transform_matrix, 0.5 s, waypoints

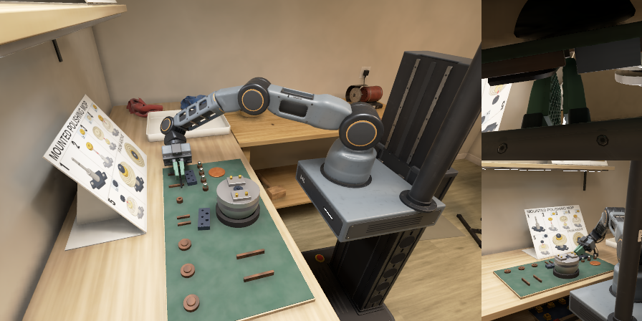R 585 -138 41, -5 85 -52, -100 -6 1, 7. Base. Camera 551 580 526, -20 -83 -52, -97 22 2
matrix: 0.025 -0.998 -0.051 0.585 -0.520 -0.056 0.852 -0.138 -0.854 0.005 -0.521 0.041; gripper: 0.007
base: 0.000 0.000 0.000

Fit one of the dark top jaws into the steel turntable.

matrix: 0.020 -0.999 -0.044 0.585 -0.529 -0.048 0.847 -0.137 -0.848 0.006 -0.530 0.053; gripper: 0.051
